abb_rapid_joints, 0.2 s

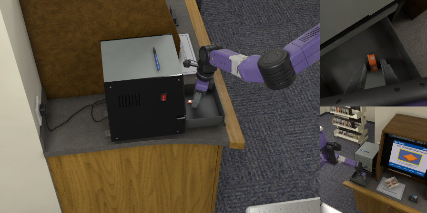R joints -118 75 114 90 117 60 -56, 463 531 922, 6 19 -98, 95 -30 0, 36. Torso joints 617. Camera -905 855 2323, 69 -9 -72, -14 -99 -1
MoveAbsJ [-117.7,74.6,113.9,90.4,117.4,60.3,-56.4], vmax, fine, tool0;
g_MoveTo 35.6;
Set_torso [616.9];

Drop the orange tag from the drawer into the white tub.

MoveAbsJ [-117.7,74.6,113.9,90.5,117.3,60.4,-56.4], vmax, fine, tool0;
g_MoveTo 0.0;
